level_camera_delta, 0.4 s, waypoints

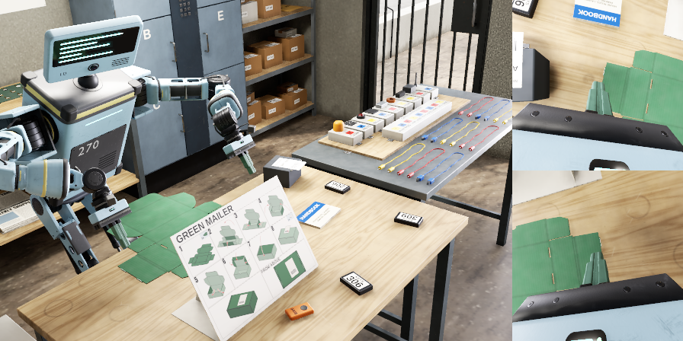R -437 912 1427, 40 85 -35, -66 0 -75, 0. L -63 902 1861, 42 84 -35, -64 0 -77, 0. Base. Camera 1021, -2 44 90, 100 5 0

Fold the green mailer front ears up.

R500499502500500500500 L500500502500500500501 B511481483
